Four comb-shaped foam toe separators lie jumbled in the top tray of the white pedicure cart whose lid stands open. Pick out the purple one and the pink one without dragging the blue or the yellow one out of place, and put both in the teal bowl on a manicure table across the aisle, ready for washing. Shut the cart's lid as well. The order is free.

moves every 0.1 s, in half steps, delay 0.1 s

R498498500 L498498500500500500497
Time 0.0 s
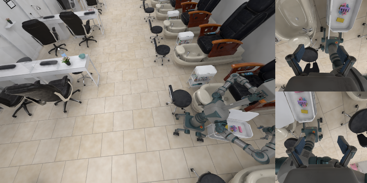C558 R800812300500600500474500403096e745784247 L826834399500600500473500404096e808794476

R498508498 L500502488500506500500
R499522496500498500492 L508510471500512500493
R503542491500496500500 L516522445500522500500
R504560487500494500491 L523532422500532500492
R504568485500494500500e501532480 L527536411500538498500
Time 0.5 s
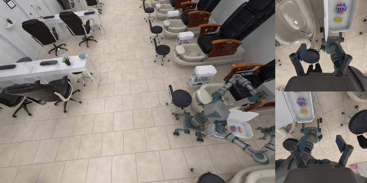C558 R801821298500600499477500403083e745788244 L829839388499600501458500409079e815794467

R502570488500494500495e499528482 L529538409500538498493
R502570488500494500500 L527538409498538498500
R504570489502494500495 L527538409498538498493e540510413
R504570489502494500500 L525542413498540498500
R502570490500494498495 L524546420498540498493
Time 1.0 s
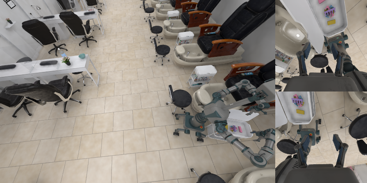C558 R802841295500600500482500402073e745797239 L836850364499600501429500430065e826796444

R502570490500494498500e504532487 L522550428498538498500
R504570489500494500495e506532489 L521556434498538498497
R504568489500494500500e507530491 L518560443498538498500
R504570489500496500495e507530491 L517568451498538498500
R504568489500496498500 L514572461498538498500
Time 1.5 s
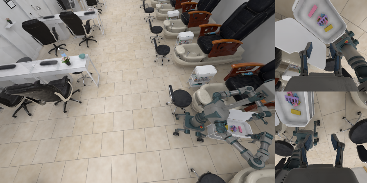C558 R804861291499600500487500401057e746805236 L842867346499600501409500459055e832805426

R504568489500494498500 L509576468498540498500
R503560491500494500500 L507584477500540498500e513552466
R503544495500496500500 L508588483500538498500e510550472
R502526498 L505592491498538498500e510556482
R498506500500498498497 L502596498498538498500e508560487
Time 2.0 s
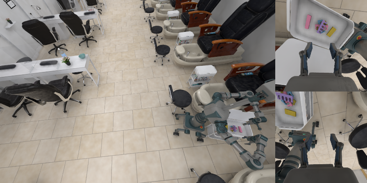C558 R805876288499600500491500400057e747812234 L844890340500600501400500494055e835819419

L498602502500538498500e506562487
L498602502500538498500e504562485
L501590504498534500500e502556488
L501572504498528500500
L500552502498520498500
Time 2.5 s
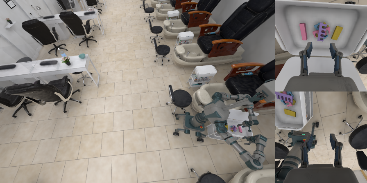C558 R805876288500600500492500400054e746812234 L844916340499600500403499526055e836833416

L498534502500514498500
R498498502 L498518502500508498500
L498504502
hold
hold
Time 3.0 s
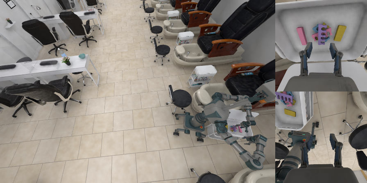C558 R805876288500600500492500400054e747812234 L844921340500600500405500533055e836836415

hold
hold
R498496502
R499494504 L498494502
R499492504
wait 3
Le498486488
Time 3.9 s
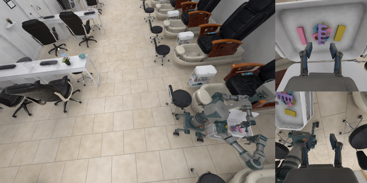C558 R805875289500600500492500400054e747812234 L844921340500600500405500533055e836836415

Le496458476
Le495442466
L496496503e492442461
L496496503500500502500e488446459
R498496502 Le484448458
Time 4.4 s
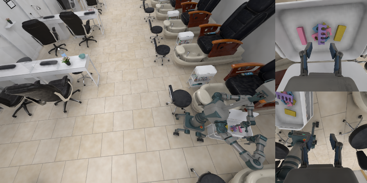C558 R805876289500600500492500400054e747812234 L843921340500600500405500533055e834821407

Le484460462
hold
hold
hold
hold
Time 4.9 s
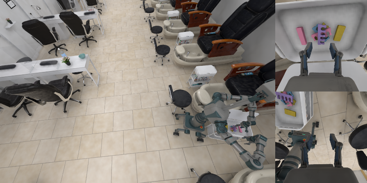C558 R805876289500600500492500400054e747812234 L844921340500600500405500533055e832815403

hold
L498512500e504524499
L498528498e509546503
L496548499500502500500e511568504
L493560497e509580507
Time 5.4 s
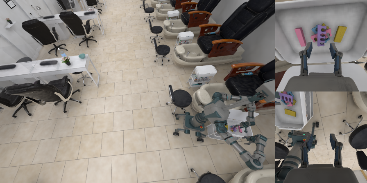C558 R805876289500600500492500400054e747812234 L843927339500600500406499533055e833823403

L496558499e505578507
L498548500498500498500e503566506
L498532502e501550506
L498520502e499536504
L500508502e498522498
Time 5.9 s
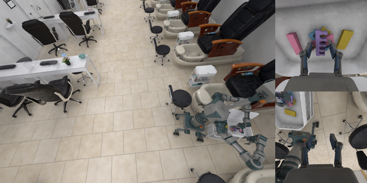C558 R805875289500600500492500400054e747812234 L843939339500600500406500534055e834838405

L498504502
hold
hold
hold
L498496500500500500467
hold
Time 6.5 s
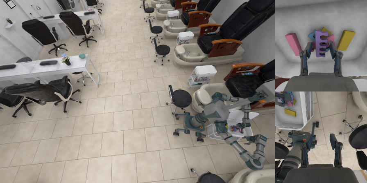C558 R805876289500600500492500400054e747812234 L843940339500600500406500534055e834838405

hold
hold
hold
hold
L498490502
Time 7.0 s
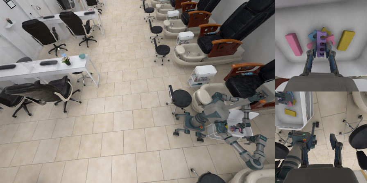C558 R805876289500600500492500400054e747812234 L842940339500600500406500534024e834839405

L498476502
L498458502500498500497
L498440502500494500500
L494420503498486502500
L490406503497476505500e504446524
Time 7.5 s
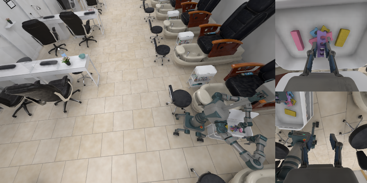C558 R805876289500600500492500400054e747812234 L842927339500600499404500529024e835831409

L490396503495470507500e500438526
L490394503497470509500
L490392503497470509500
L488396504497470509500e494452525
L490394501495470509500e491450524
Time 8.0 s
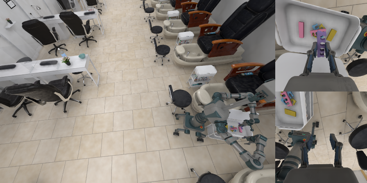C558 R805876289500600500492500400054e747812234 L840900340495600495400495502023e834814417

L490394501495468507500e489452524
R503500510 L489396508497468507500e488454528
R516508526 L488396514497466509500e485454533
R529518544500498500500 L490406526495466509500e484458541
R544528562500496500500 L489416538495466509500
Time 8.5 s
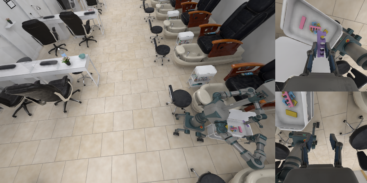C558 R809878293500600500492500400054e753811237 L837873342491599489405488472023e830800427

R551532573500494500500e593500551 L488428552495466509500
R552536577500494500500e592502559 L487442565496464511500
R552536577500496498500 L487456579495464509500
R552534577500496498500 L487470591497466509500
R552536575500494498500 L486482599497466509500e466506600
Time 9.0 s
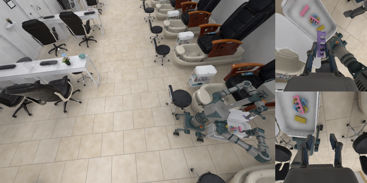C558 R823888313499600500497499400054e776812252 L835859361489598481420480444023e824795450

R551540573502494498500 L487492603497468509500e460512601
R549546570502494498500 L487498603497470509500e455520602
R546552566500494498500 L487500603497470509500
R541562561500494498500 L487502601497468509500
R538570553500494498500 L488502599497468509500
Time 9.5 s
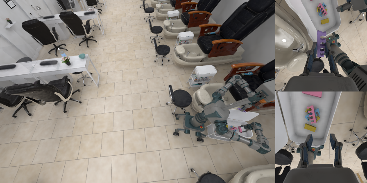C558 R837902331499600499503499400054e793821269 L833859388489596474442472424023e811801478

R531580542502494498500e535554556 L488516585497468509500
R523588531502494498500e525556549 L489540562497466509500e462562556
R513584518502494498500 L490564530497466509500
R505568507 L492582499499466506500
R500552500500498498500 L494582485499472506500
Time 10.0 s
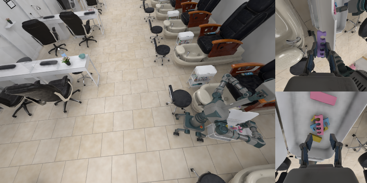C558 R842924339499600500508500400054e799835280 L831872401491594467470466411023e802815492

R499532496500498498500 L495566482499478504500
R498516498 L496540488498486502500
hold
L498500498
hold
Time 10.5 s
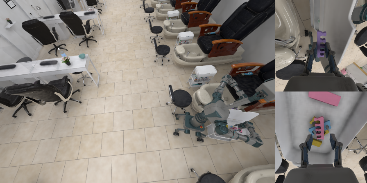C558 R843929339500600500509500400054e800838281 L830882399493593465481465409023e803818492

R500498498
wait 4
R498496498 L498496498
hold
R497496496
hold
hold
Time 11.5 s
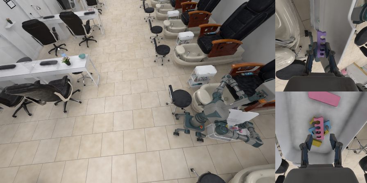C558 R843929339500600499508500400054e799838281 L830882399493594465481465409023e803818492

R501512504
R503528510502498500500
R501540508 L498498498
R501544504
R500536502
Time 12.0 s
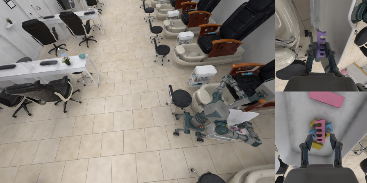C558 R844936340499600500509500400054e800844284 L830882399493594465481465409023e804818491

R498522500
R498510498
hold
R498498500
R498496500500500498468
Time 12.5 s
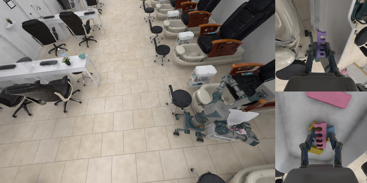C558 R844941340500600500509500400054e800847285 L830882399493594465481465409023e804818491

hold
hold
hold
hold
hold
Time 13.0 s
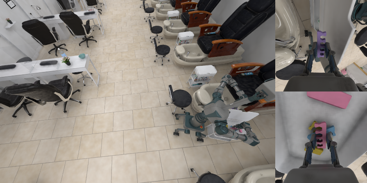C558 R844941340500600500509500400027e800846285 L830882399493594465481465409023e804818491

hold
R498486498
R498470498500500500497
R500448500504500499500
R498432500510504501500
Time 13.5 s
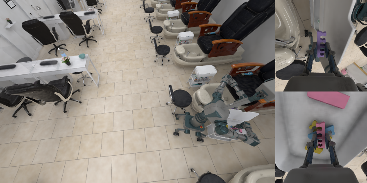C558 R844937340501600500509500400024e800843283 L830882399493594465481465409023e804818491

R500414500518508499500
R502404502524510498500e483460452
R509404505528512500500e481466454
R517408508528514500500 Le503494495
R526416510530514500500
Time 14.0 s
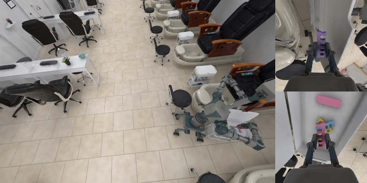C558 R845914341503598520501520402023e795833271 L830882399493593465481465409023e804818491

R532418511532514499500
R536420513532514499500
R543420514532514499500
R543418514534514499500
R540420512532514499500
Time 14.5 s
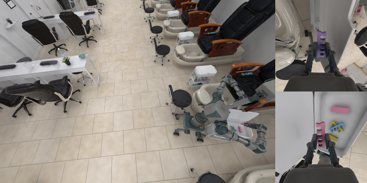C558 R855892345508588546489547412023e791833265 L830882399493594465481465409023e803817491

R532434511526512498500
R524454509520508497500
R512474502
R502490500504502499500
hold
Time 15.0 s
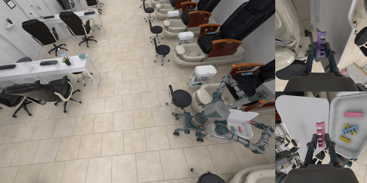C558 R862880347513579560484562423023e791833264 L830882399493594465481465409023e803817491

hold
hold
hold
L495492481
L492488461
L487484441506500499500
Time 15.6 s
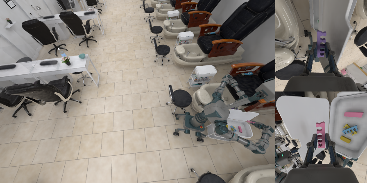C558 R862880347513579560483562423023e791834264 L830881395493594465481465409023e806815488

L483482430512500498500e560450426
R497498492 L485484425514500498500e561446410
R494502485 L485490429512500496500e552456413
R492506475e495502491 L486498435510498497500e544468417
R491508469 L487502437512500498500
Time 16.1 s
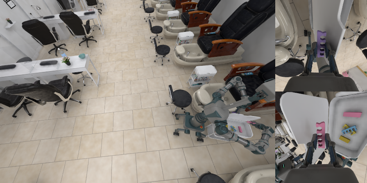C558 R861881344513579560483562423023e789834262 L826879377495597476481476405023e820803467

R490512459 L487506437512500498500
R486522449 L487510437512500496500
R487528443496500503500 L487514439512500496500
R486534444494500503500 L486512444510500499500e522492414
R485542440492500501500 L490488457e508486442
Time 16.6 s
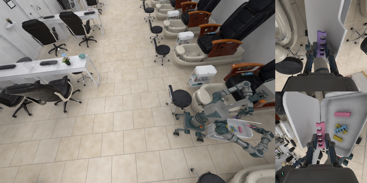C558 R859888331513580559483560422023e784837255 L822883360497599488480487403023e828798442

R485552438490498501500 L494458475e497484480
R485556440490498501500 L498440498500500498500e489480508
R486562445490500501500 L503438518e486484526
R487568451490500501500 L511436521e486488530
R490570457490500501500 L518438513e489490522
